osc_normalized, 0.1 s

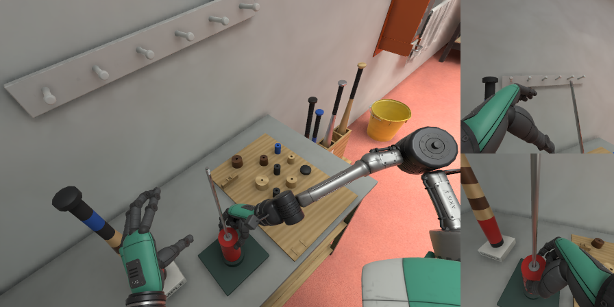R 538 57 158, -2 55 -83, 100 2 -1, 33, tips 15 14 124, 15 78 125, 6 45 63, -10 43 56, -22 42 51. L 542 162 412, 55 -71 -44, -66 -5 -75, 96, tips 15 12 123, 21 -106 124, 4 -106 125, -13 -107 122, -28 -104 102. Base. Camera 265 175 839, 57 -35 -75, -63 -77 -11

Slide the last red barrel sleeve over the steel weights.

[0.000, 0.000, 0.000, 0.000, 0.000, 0.000, 0.63, 0.000, 0.000, 0.000, 0.000, 0.000, 0.000, 0.000, 0.000, 0.000, 0.000, 0.000, 0.000, 0.000, 0.000, 0.000, 0.000, 0.000, 0.000, 0.000, 0.000, 0.000, -1.00, 0.000, 0.000, 0.000, 0.000, 0.000, 0.000, 0.000, 0.000, 0.000, 0.000, 0.000, 0.000, 0.000, 0.000, 0.000, 0.000, 0.000, 0.000]
